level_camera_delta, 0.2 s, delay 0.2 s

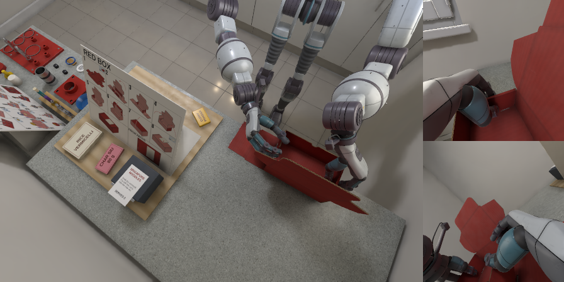R 224 684 256, 76 7 -64, -62 -19 -76, 37, tips 25 31 153, 30 87 154, 7 89 155. L 399 729 136, -22 92 -33, -84 0 55, 3, tips 24 -49 149, 31 -72 152, 6 -73 151. Base. Camera 1620, -2 93 37, 100 2 0

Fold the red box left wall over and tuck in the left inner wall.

R500506497501500500501t497498500i500499500m499498500 L503507494502501500497t502477491i499519493m500502499 B500500500
